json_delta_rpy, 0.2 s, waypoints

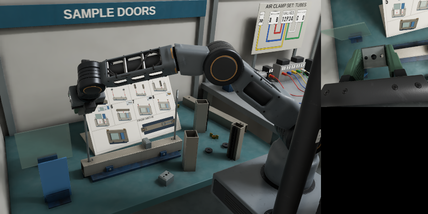R 476 505 1040, 69 -2 -73, -3 -100 0, 43. Base. Camera -373 703 1453, 78 -44 -44, -48 -88 3

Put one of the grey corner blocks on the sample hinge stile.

{"arm": {"position": {"x": -0.1, "y": 0.2, "z": -38.6}, "rotation": {"roll": 0.0, "pitch": 0.0, "yaw": 0.1}, "grip": 0.29}}
